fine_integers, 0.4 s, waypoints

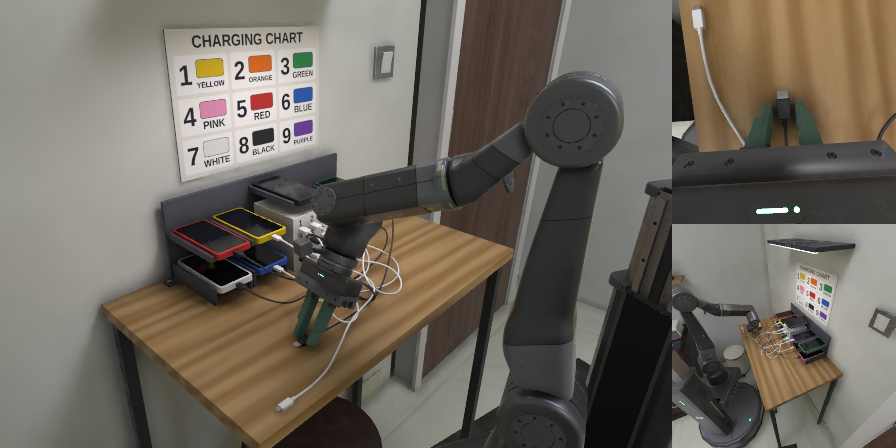R 356 -249 865, 46 20 -87, 40 -91 0, 25. Camera 550 414 1384, -31 -86 -41, -94 34 2
35566,-24940,86541,-28718,-6064,-7701,2468

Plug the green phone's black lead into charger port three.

35357,-24711,87349,-28782,-5872,-7712,0
